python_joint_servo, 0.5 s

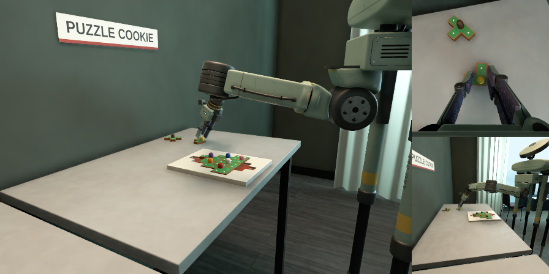R joints -5 102 97 95 106 68 -66, 730 -418 44, 43 -25 -87, -50 -87 0, 30. Torso joints 617. Base. Camera 421 811 336, 22 -95 -24, -97 -23 0
arm.servo_j([-0.093, 1.775, 1.701, 1.665, 1.851, 1.180, -1.154])
arm.gripper.move(0.030)
torso.move(0.617)
base.move(0.000, 0.000, 0.000)

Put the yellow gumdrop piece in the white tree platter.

arm.servo_j([-0.093, 1.767, 1.709, 1.667, 1.863, 1.173, -1.160])
arm.gripper.move(0.014)
